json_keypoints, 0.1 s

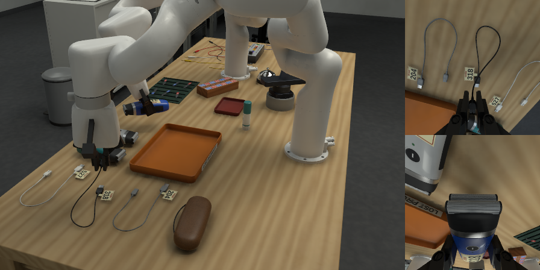R 489 75 85, -34 -4 -94, 10 -100 0, 46. L 643 403 103, -1 -4 -100, 98 -21 0, 12. Camera 629 1288 632, -23 -85 -47, -97 25 2
{"right": {"points": [529.8, 79.1, 197.6, 486.0, 107.6, 84.7, 492.2, 41.8, 85.0]}, "left": {"points": [644.0, 407.5, 222.8, 658.7, 399.9, 102.9, 627.5, 406.5, 102.8]}}

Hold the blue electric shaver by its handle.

{"right": {"points": [525.2, 90.3, 197.5, 486.0, 122.0, 84.9, 482.0, 65.4, 84.7]}, "left": {"points": [644.0, 407.6, 222.8, 652.9, 401.1, 102.9, 633.3, 405.3, 102.9]}}
